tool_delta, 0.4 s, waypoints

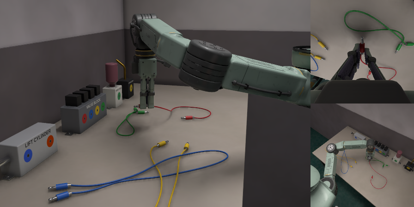R -31 293 1033, 0 100 0, -26 0 97, 11. Base. Camera 380, 0 28 96, 100 0 0

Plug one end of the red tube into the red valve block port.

R594480507501500547489 B500500500
